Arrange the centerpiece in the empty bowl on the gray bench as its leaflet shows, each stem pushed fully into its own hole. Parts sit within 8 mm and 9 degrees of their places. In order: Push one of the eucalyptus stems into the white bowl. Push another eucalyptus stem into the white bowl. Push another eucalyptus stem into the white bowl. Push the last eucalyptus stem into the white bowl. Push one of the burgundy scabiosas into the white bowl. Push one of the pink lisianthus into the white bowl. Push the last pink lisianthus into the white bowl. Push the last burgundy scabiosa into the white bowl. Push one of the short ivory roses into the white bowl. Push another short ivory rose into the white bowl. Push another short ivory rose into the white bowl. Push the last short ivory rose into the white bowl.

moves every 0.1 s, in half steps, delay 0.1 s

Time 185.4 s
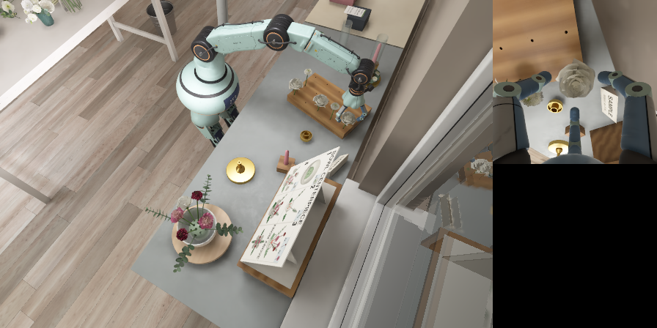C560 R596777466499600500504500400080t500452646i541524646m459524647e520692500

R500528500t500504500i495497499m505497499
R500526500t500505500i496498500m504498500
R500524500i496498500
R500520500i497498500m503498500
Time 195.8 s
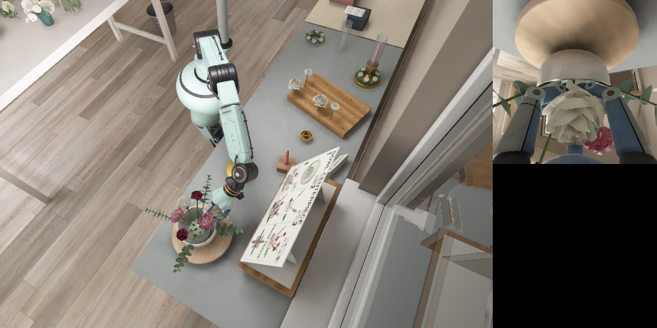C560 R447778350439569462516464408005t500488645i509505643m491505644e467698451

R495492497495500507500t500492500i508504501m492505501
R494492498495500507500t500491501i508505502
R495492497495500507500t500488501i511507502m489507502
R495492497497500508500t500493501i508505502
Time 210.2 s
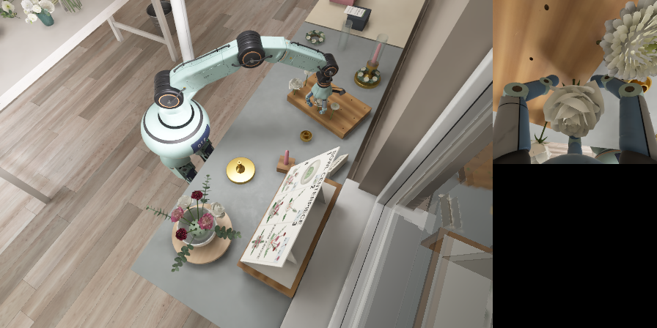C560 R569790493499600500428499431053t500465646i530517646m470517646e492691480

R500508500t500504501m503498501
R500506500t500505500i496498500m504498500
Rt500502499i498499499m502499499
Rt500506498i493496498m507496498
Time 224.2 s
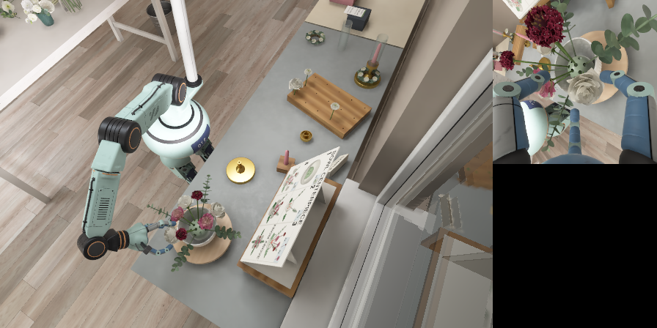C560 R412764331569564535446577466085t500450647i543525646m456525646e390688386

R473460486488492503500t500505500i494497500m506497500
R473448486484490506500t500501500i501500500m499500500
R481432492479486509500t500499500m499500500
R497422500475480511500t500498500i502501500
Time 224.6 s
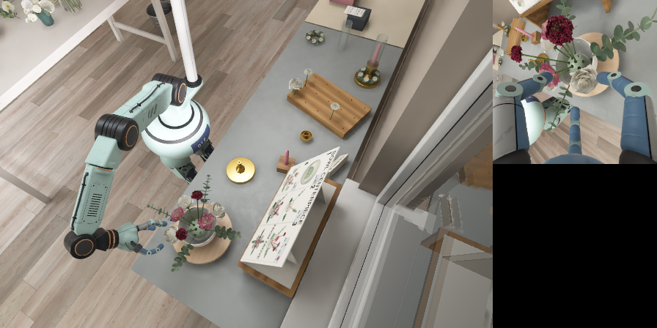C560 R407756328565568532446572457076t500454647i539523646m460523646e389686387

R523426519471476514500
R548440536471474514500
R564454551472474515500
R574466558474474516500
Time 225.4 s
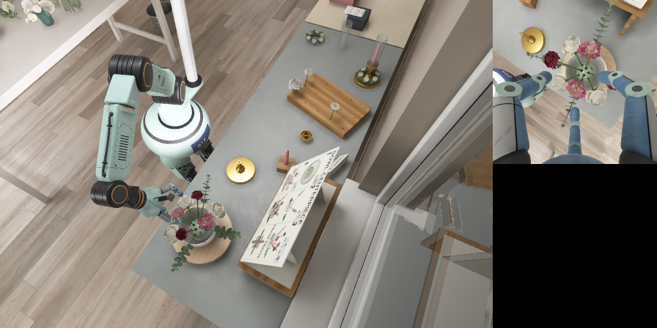C560 R430735348537591518463532413079t500452647i541524646m459524646e413647421

R583494576482470514500
R584496579484468513500
R582500581484468513500
R583502584486468512500
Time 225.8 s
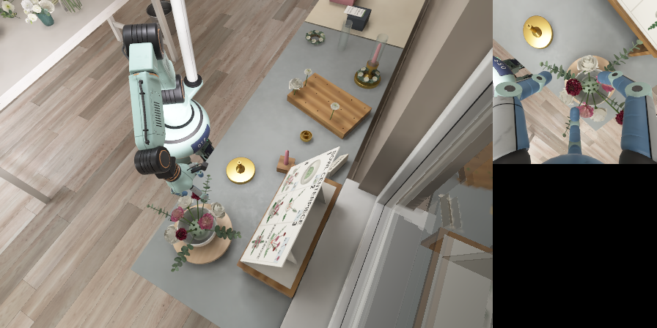C560 R446734363524596512481517403079t500452647i541524646m459524646e419641435

R580504584487468511500
R579506586489466509500
R578506587490466510500
R576508586493468510500
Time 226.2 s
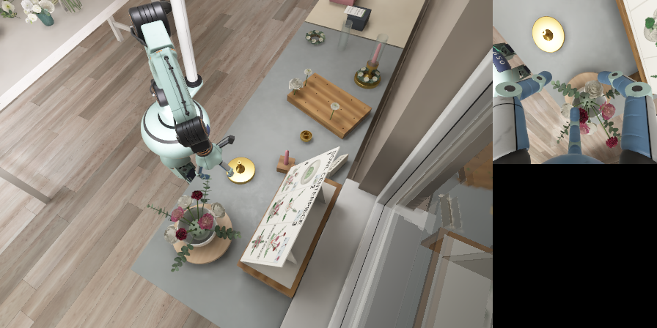C560 R463736382513599506505505400079t500452647i541524646m459524646e422637449

R573510587494468508500
R571512587495468507500
R571512590495466507500
R570512592497466508500
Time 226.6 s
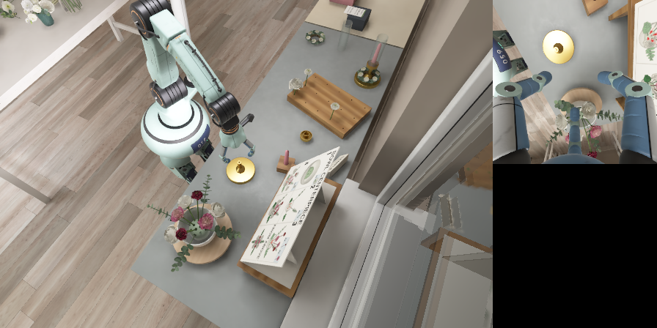C560 R479738401504600502529500404079t500452647i541524646m459524646e423636456

R570516594498466506500
R568516595499466504500
R566518596499466504500
R565518598501466506500
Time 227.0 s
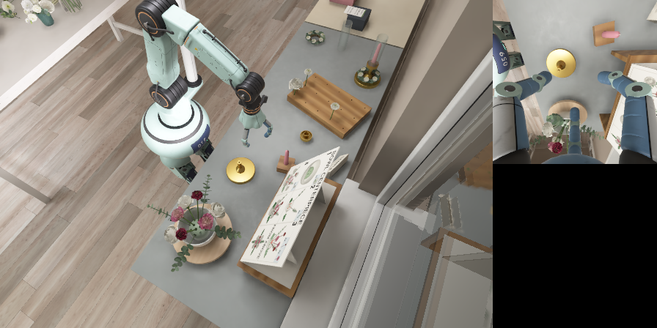C560 R496741424498600498556500417079t500452647i541524646m459524646e429637458

R564518597502468504500
R564520600503468502500
R561520600503468502500
R558522601503466502500
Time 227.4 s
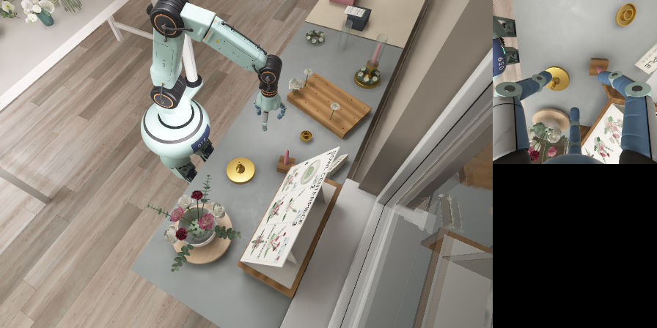C560 R509745446495600497575502434079t500452647i541524646m459524646e440640461

R557522602503466502500
R556522601504468501500
R553524604503468500500
R549524604503468500500
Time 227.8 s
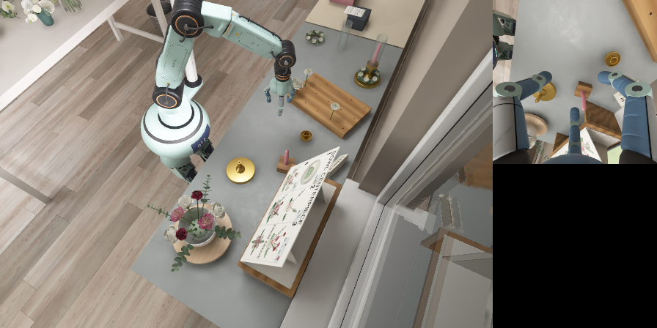C560 R522750468494600497589504455079t500452647i541524646m459524646e451645467

R549526606506468499500
R549526606507470497500
R545526606505470496500
R541528608505468496500
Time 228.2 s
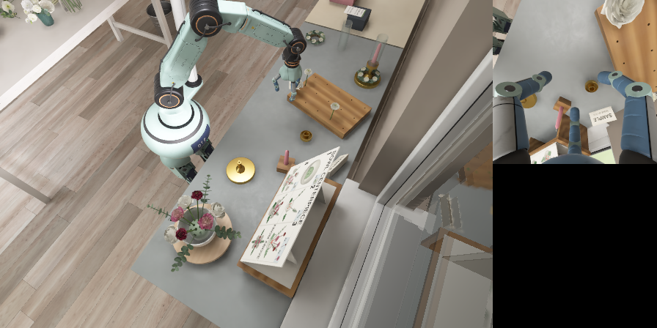C560 R532755492495600498597504478079t500452647i541524646m459524646e462652477

R536528602505470496500
R533526592503474495500
R524522573503478495500
R517518556504482498500
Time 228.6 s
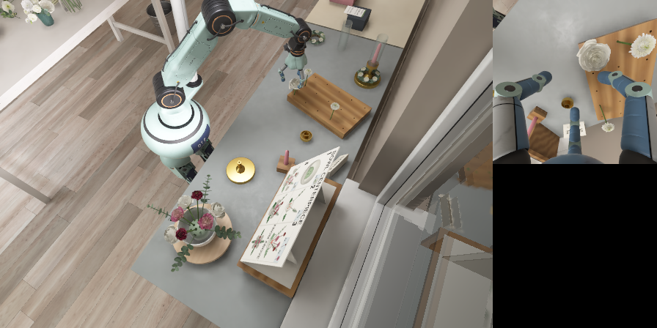C560 R540761514498600499600502500079t500452647i541524646m459524646e469660487

R512512535504490498500
R508510520
R503506512
R503504507500500500500
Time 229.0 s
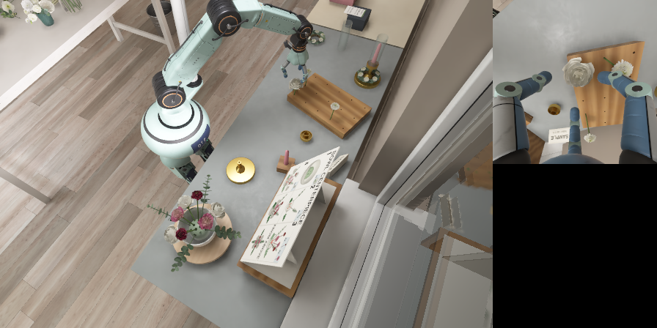C560 R542764521499600500600501506079t500452647i541524646m459524646e471663490

hold
hold
hold
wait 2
R500512500
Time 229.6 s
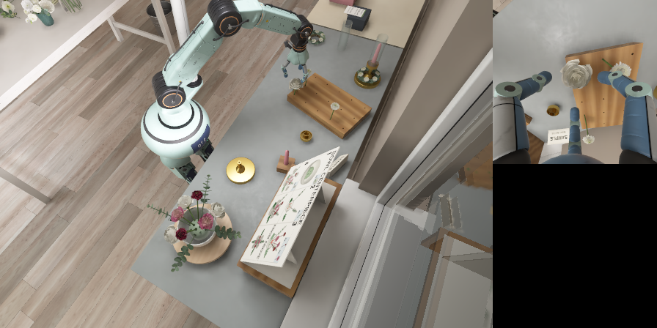C560 R542764521499600500600501506079t500452647i541524646m459524646e471663490

R500526500
R500534500
R500538500
R500546500
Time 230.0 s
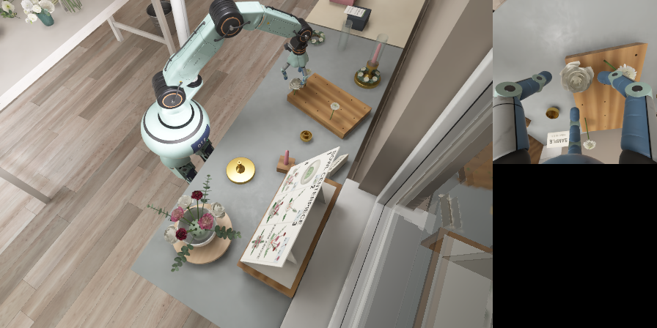C560 R542770521499600500600501506079t500452647i541524646m459524646e473666491

R500548500
R500540500
R498534499m501500500
R498528499t500504500i495497500m505497500
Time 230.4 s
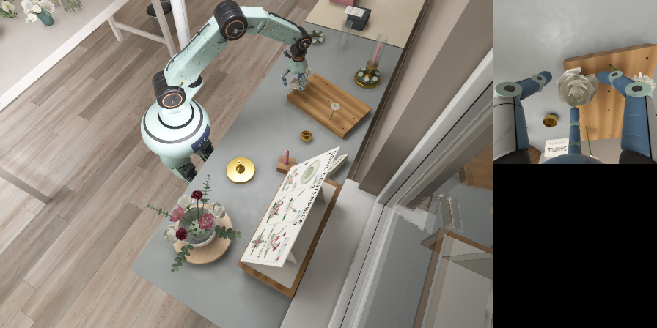C560 R542779521499600500600501506079t500452647i541524646m459524646e476669492

R500526500t500505500i496498500m504498500
R500524500t500505500i496498500
R500520500t500504500i496497500m505497500
R500516500t500504500i497498500m504498500
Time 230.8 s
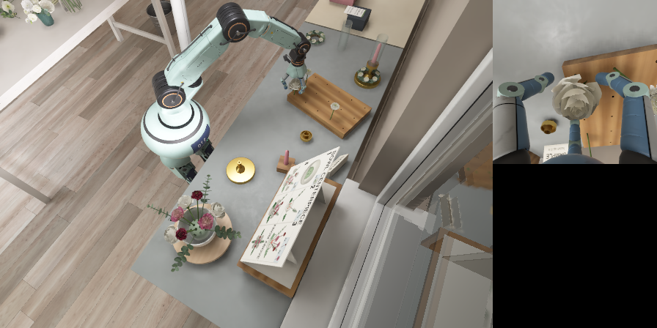C560 R542785521499600500600501506071t500457647i537522646m462522646e478672492

R500516500t500504499i496497499m504497499
R500514500t500504500i496498500m503498500
R500512500t500503500i496498500m504498500
R500510500t500506499i492496499m508496499
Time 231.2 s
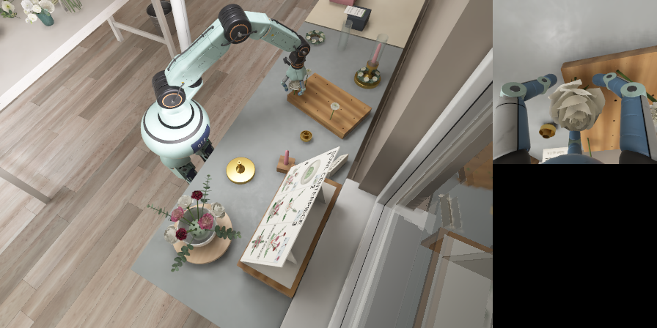C560 R542788521499600500600501506060t500462646i533519646m467519646e479673493

R500510500t500505500i496498500m504498500
R500510500i496498500m504498500
R500510500t500503501i497498501m503498501
R500508500t500504501
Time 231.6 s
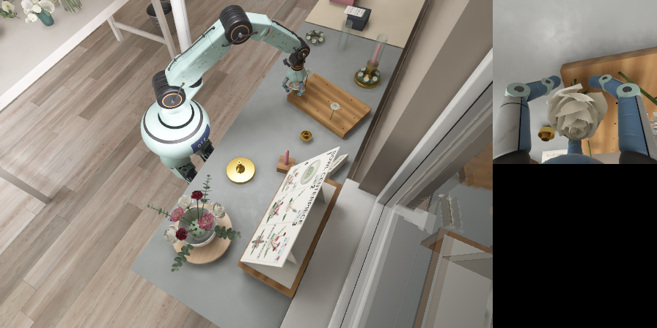C560 R542790521499600500600501506049t500467646i528516646m472516646e480674493

R500506500t500502500i500500501m500500501
R500504500t500504499i495497499m505497499
Rt500502500i499499500m501499500
Rt500505499i494497498m506496498
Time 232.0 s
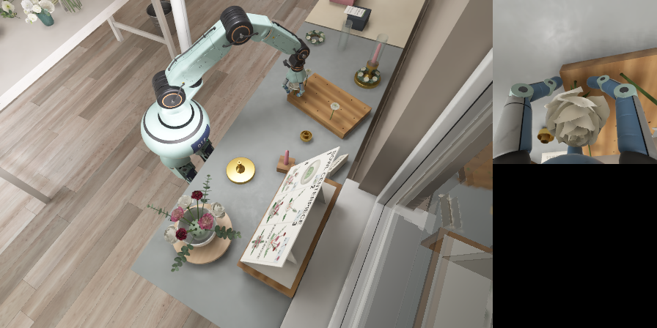C560 R542792521499600500600501506043t500470646i526515647m474515647e480675493

Rt500503500i497498500m503498500
Rt500511500i490494500m510494500
Rt500511501m509495501
Rt500511500i490494500m510495500
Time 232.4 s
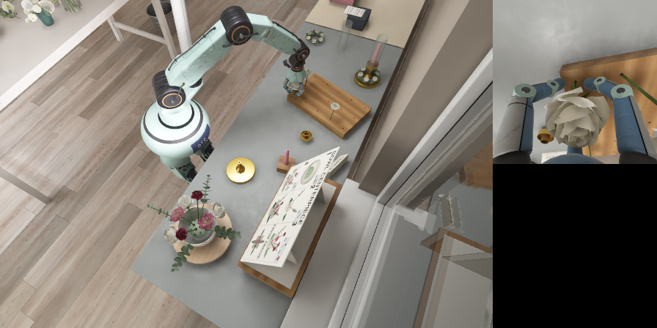C560 R542792521499600500600501506026t500479646i518510646m482510647e480675493

Rt500502499i497499499m503498499
Rt500504497i493496496m507496496
Rt500507496i490494494m510494494
Rt500509496i489494494m511494494
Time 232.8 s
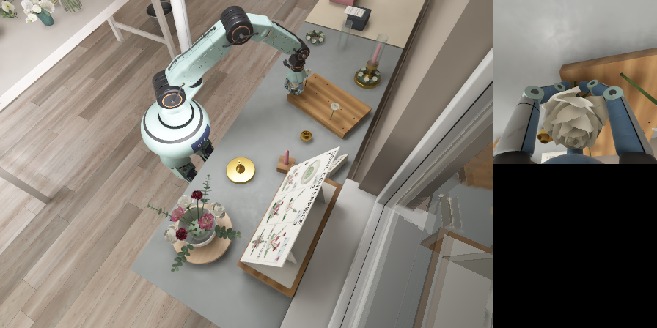C560 R542792521499600500600501506010t500486645i511506644m490506645e480675493

hold
hold
Ri494497497
hold
Rt500503499
hold
R500500497
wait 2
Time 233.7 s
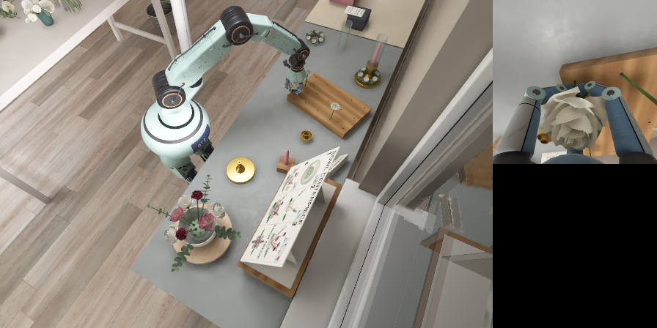C560 R542792521499600500600501506002t500490643i508504643m493504643e480675493

R498490499
R498482499
R498476499
R500472500
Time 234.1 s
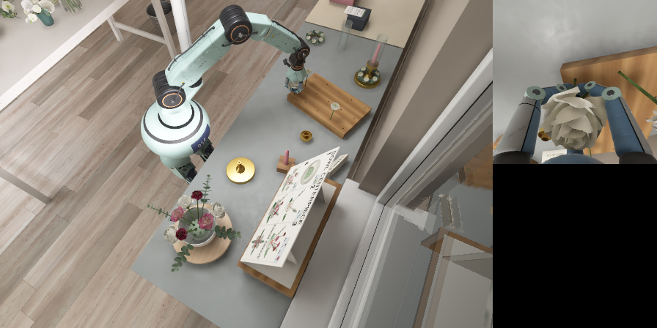C560 R542788521499600500600501506003t500490643i508504643m493504643e479673492

R500464500
R498458499
R494456488500498500500
R490454473502494501500
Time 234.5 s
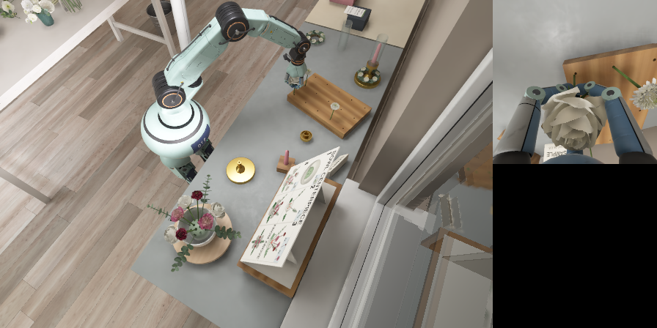C560 R542781521499600500600501506002t500490644i508504643m493504643e477670492

R478456448505490503500
R469460424507486505500
R460462405511482505500
R455464394513480506500
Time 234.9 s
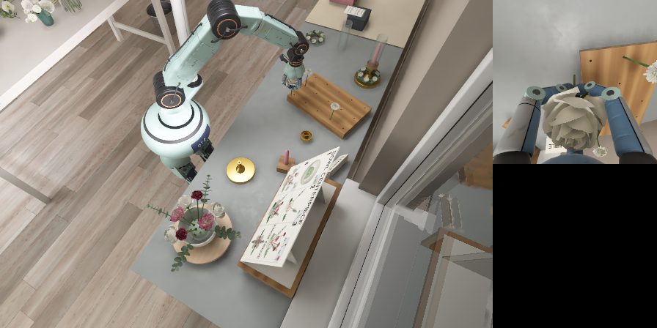C560 R536772508497600505599502515002t500490644i508504643m493504643e471661484

R454466389511480505500
R454468389511478505500
R454472389514478505500
R454476389514478505500
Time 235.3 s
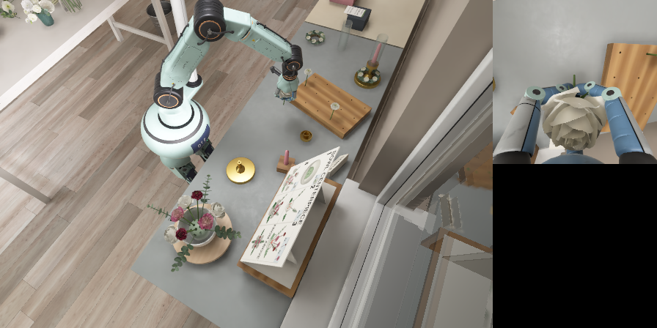C560 R526764484492599514595503531002t500490644i508504643m493504643e462652470

R452480388514478505500t500504498i494498498m506497497
R452482388514478505500
R452484388512478504500
R454486386513478502500
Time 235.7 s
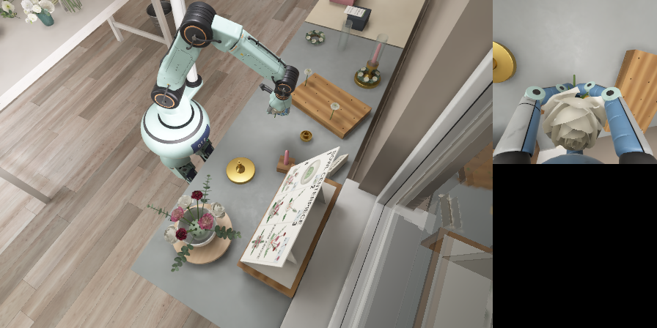C560 R514759457486596525588500548002t500490643i507504643m492504643e454648456

R452490388513480502500
R453492390513480502500
R460496405510482503500
R467500422508486503500
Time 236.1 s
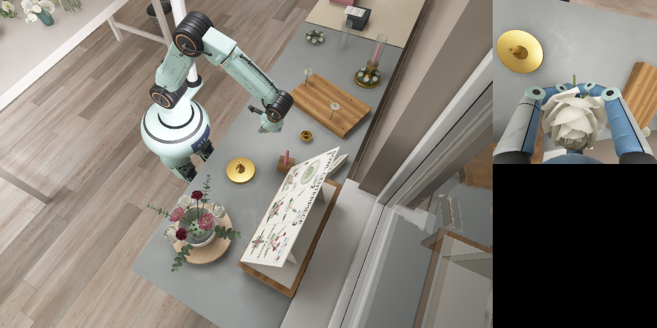C560 R505757436482593533580494559002t500490643i507504643m492504643e452648448

R478500448504492501500
R489502470502496501500
R495502487
hold
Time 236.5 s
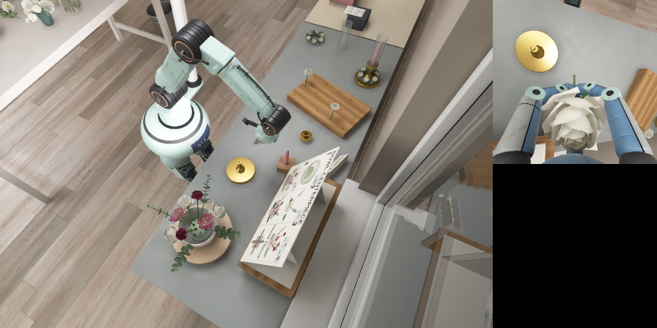C560 R500757426480591535577493563002t500490643i507504643m492504643e452650442

hold
hold
B500498500
B500495500
B500491500
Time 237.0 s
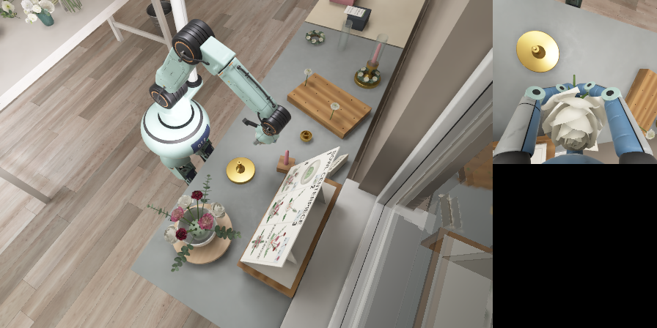C560 R500757426480592535577493563002t500490643i507504643m492504643e452650441

B500487500
B500482499
B500477499
B500473499
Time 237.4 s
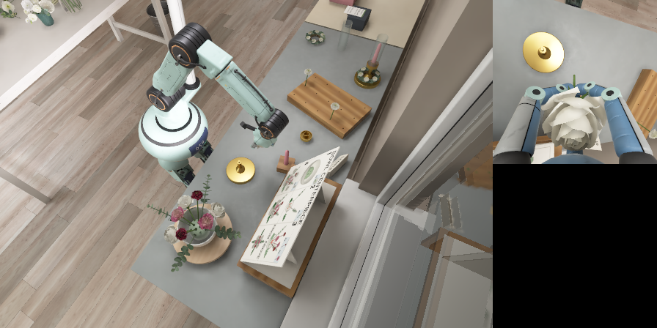C560 R498757421480592535577493563002t500490643i507504643m492504643e449650437

B500471499
B500469499
B500466499
B499465499
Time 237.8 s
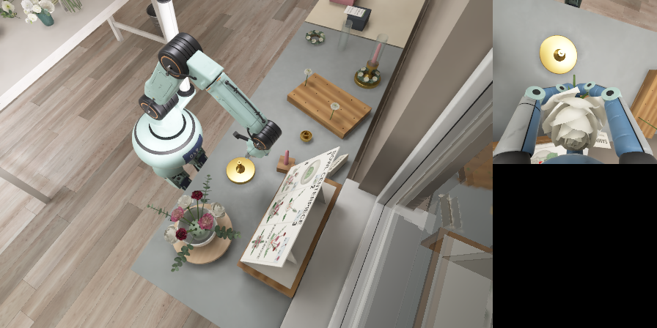C560 R491757409480592535577493563002t500490643i507504643m492504643e443650425

B499463499
B500464499
B500464499
B500465499
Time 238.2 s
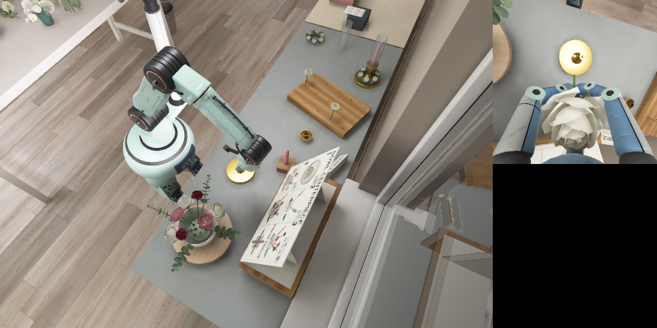C560 R482757393480592535578493563002t500490643i507504643m492504643e433650408

B500465500
B500468500
B500471499
B500474499
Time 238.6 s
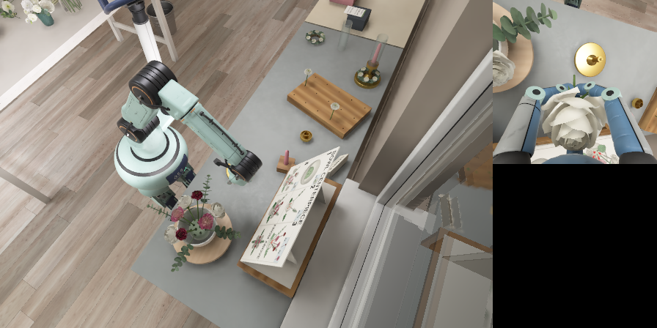C560 R475757380480592535578493563002t500490643i507504643m492504643e426650395

B500478499
B500483499
Rt500505498i494498497m506498498 B500487500
B500491500
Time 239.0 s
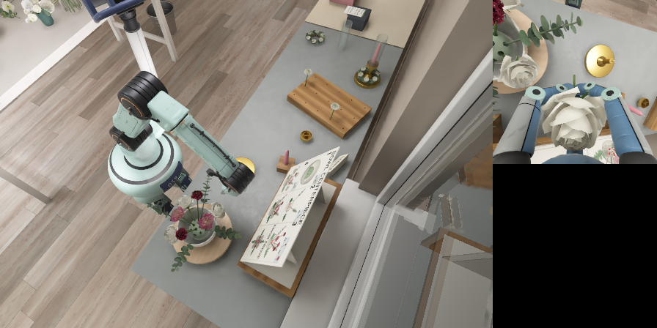C560 R470757372480592535578493562002t500490643i507504643m492504643e422650388

B500495500
hold
hold
R502494497
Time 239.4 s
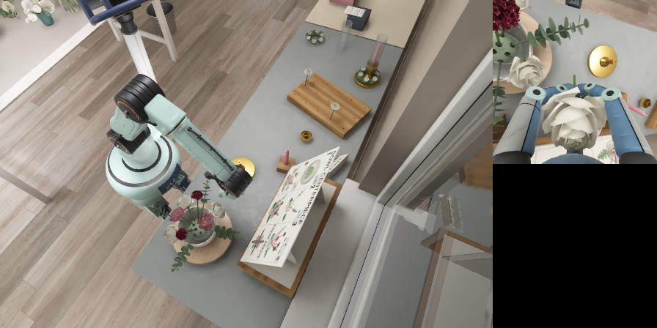C560 R469757370480592535578493562002t500490643i507504643m492504644e421650387

R506486492
R509482484
R511482481498498499500
R513482475497496498500
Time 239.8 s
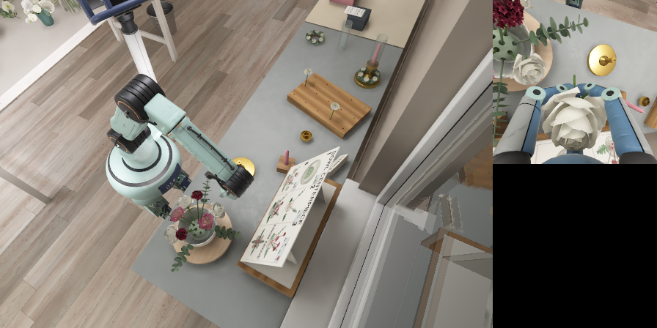C560 R470754369480592535578493562002t500490643i507504643m492504644e421651387

R516478467498496496500
R520474455498496496500
R522472445498494496500
R521470429499492494500
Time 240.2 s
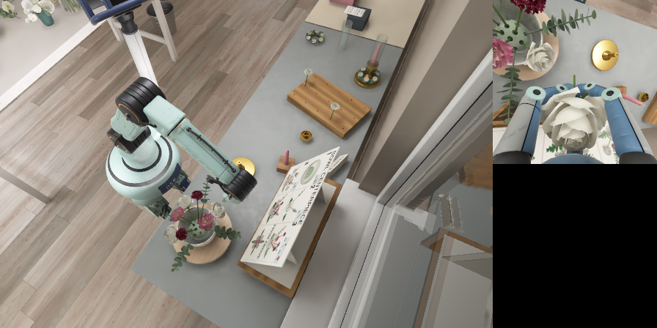C560 R475749360482593532575492565002t500490643i507504643m492504644e423653383

R517470411501488496500
R502482394507486497500
R486498385511484498500
R459520392518484503500
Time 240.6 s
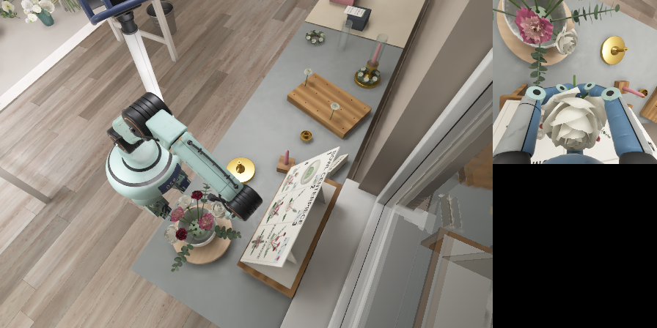C560 R477744339481592534569488571002t500490643i507504643m492505644e427663371

R436540410523484506500
R424556434527486507500m507497496
R424562455527488507500
R433560474524490507500
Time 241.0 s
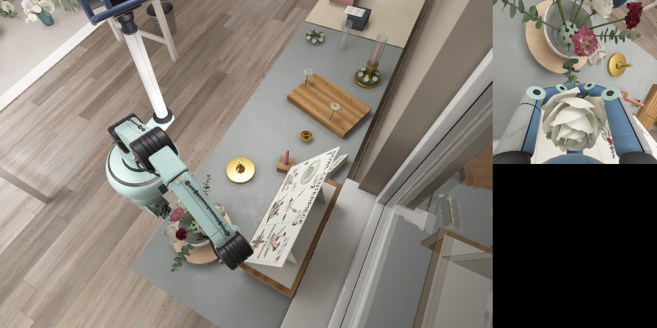C560 R463753322474584548562476575002t500490643i507504643m492504643e427677355

R442554488521492508500
R455546497518494506500
R466540500515496506500
R476530500511498505500
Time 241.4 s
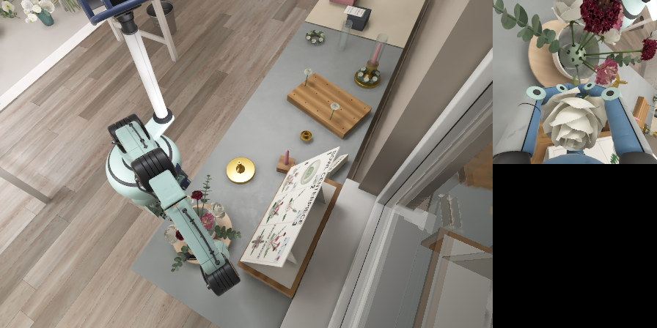C560 R452762320468575558559468574002t500490643i507504643m493504643e426683349

R484520501508498503500
R490514503504498501500
R495510504502498501500
R498508503
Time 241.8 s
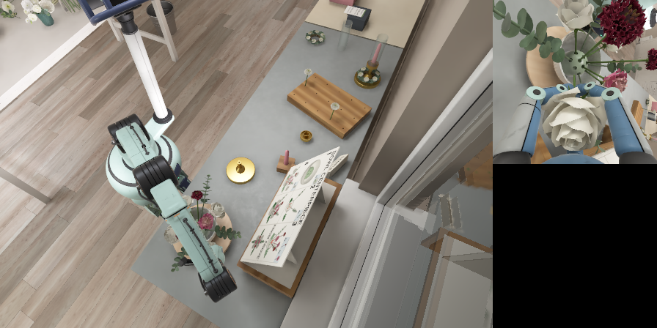C560 R448767320465570562559464573002t500490643i507504643m493504643e426688347

hold
R500502500
hold
hold
hold
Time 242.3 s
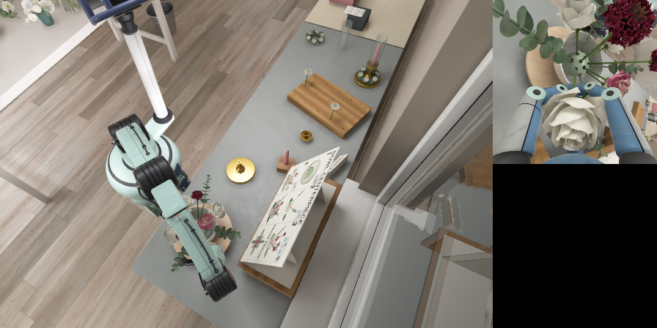C560 R447769320464570562558465573002t500490643i507504643m493504643e426688347

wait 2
R496504509
R492510519498500499500
R490512520497500498500
R490512517
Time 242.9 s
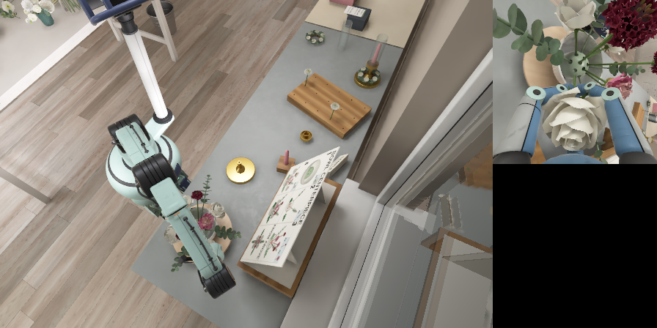C560 R446770324465571562558465573002t500490643i507504643m493504643e425685348

R491512516498500499500
R494512513
R496510509
R496508509
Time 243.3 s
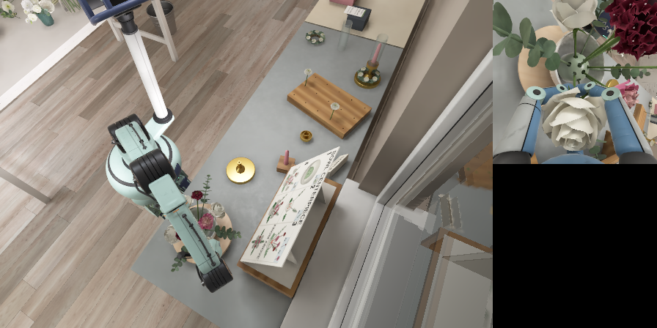C560 R444773326465571561558465574002t500490643i507504643m493504643e425683349

R494508508
R494510508
R496510509
R495512511
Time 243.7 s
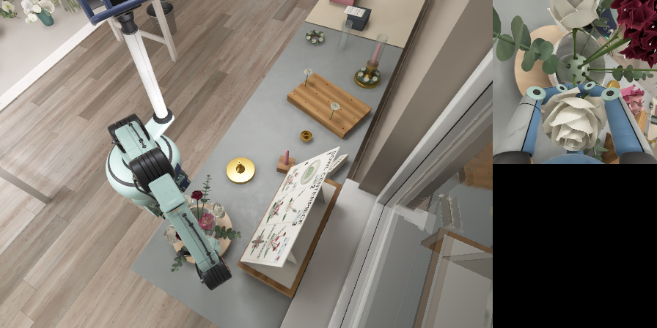C560 R443775328465571561558465574002t500490643i507504643m493504643e425682350

R495512511
R493510510
R494508508
R495508507t499505497i496498498m506497497
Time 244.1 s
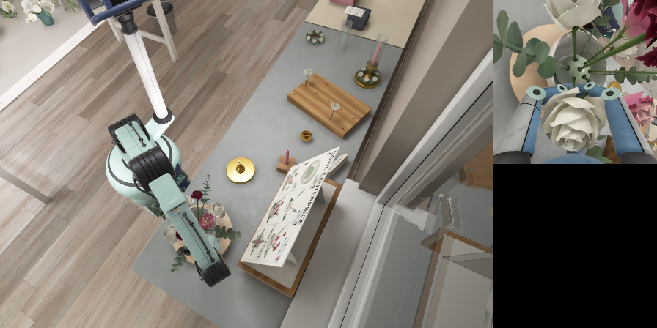C560 R442777331465571561558465574002t500490643i507504643m492504643e425681350

R497508508
R495506507
R498502503
hold
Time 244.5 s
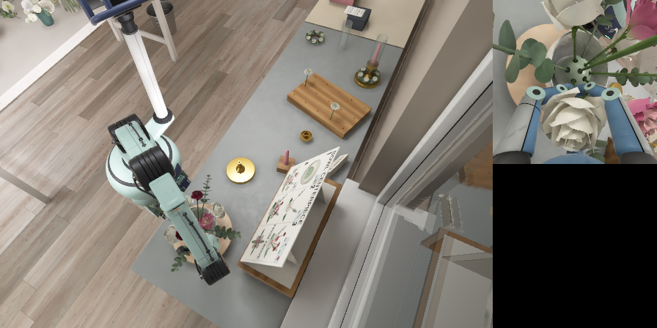C560 R442779332465571561558465574002t500490643i507504642m492504643e425681350

Rt499503499i498499500m505498498
Rt499503499
Rt499503499
Rt499503499i497498499
R499502502
Rt499502499i499499499m504500499
R498502503t499502499
Rt499503498i497499498m505499498
Rt499504498i495498498m505497497
Rt499505498i494498497m506495496
Rt499504498i495498498
R499504502t499504498
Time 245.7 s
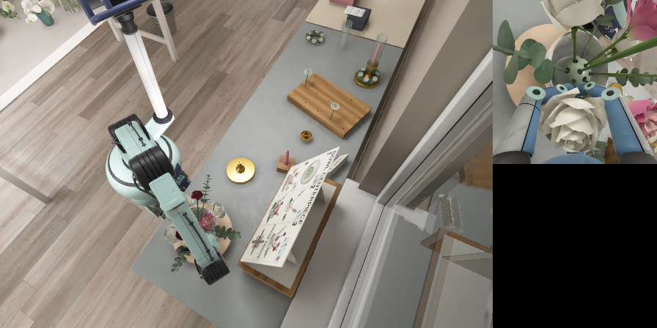C560 R441779332465571561558465574002t500490643i507504643m493505643e425681350

R498504503t499504498
R497504505t499504498
Rt499504498
R499504504
